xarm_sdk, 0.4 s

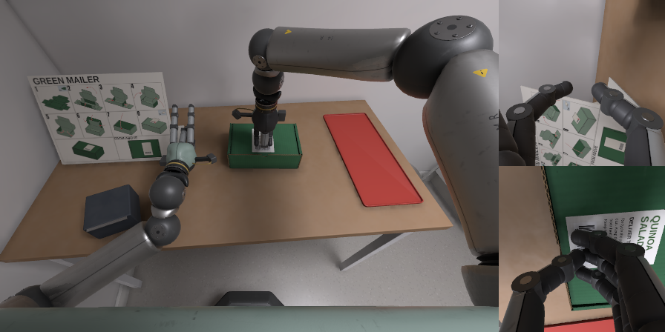R 614 -47 908, 4 -1 -100, 100 -1 4, 0, tips 0 -5 142, 23 -2 144, 0 7 147, -23 -2 144. L 595 182 953, 98 -1 -21, -21 0 -98, 20, tips 0 20 145, 23 -102 129, 0 -18 146, -23 -101 131. Base. Head 0 52. Camera 129 1 1407, 61 0 -79, 0 -100 0
right.set_servo_cartesian([614.2, -47.5, 908.1, 177.7, 0.3, 89.5])
right.set_gripper_position(0)
right.move_thumb(0.0, -5.2, 141.6)
right.move_index(23.0, -1.6, 143.8)
right.move_middle(0.0, 6.8, 147.0)
right.move_ring(-23.0, -1.7, 143.8)
left.set_servo_cartesian([594.5, 181.8, 952.7, -102.0, -0.3, -90.3])
left.set_gripper_position(135)
left.move_thumb(0.0, 20.0, 145.3)
left.move_index(23.0, -102.4, 129.4)
left.move_middle(0.0, -17.7, 146.5)
left.move_ring(-23.0, -101.1, 130.6)
base.move(0.0, 0.0, 0.0)
head.move(-0.1, 52.1)

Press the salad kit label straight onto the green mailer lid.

right.set_servo_cartesian([606.0, -48.2, 889.5, 177.9, 0.3, 89.4])
right.move_thumb(0.0, -8.2, 142.6)
right.move_index(23.0, 2.4, 145.8)
right.move_middle(0.0, 4.8, 146.0)
right.move_ring(-23.0, 2.3, 145.8)
left.set_servo_cartesian([595.3, 181.8, 951.9, -102.0, -0.2, -90.3])
left.set_gripper_position(137)
left.move_thumb(0.0, 19.8, 145.2)
left.move_index(23.0, -101.8, 130.4)
left.move_middle(0.0, -17.8, 146.4)
left.move_ring(-23.0, -103.1, 128.7)
base.move(0.0, 0.1, 0.0)
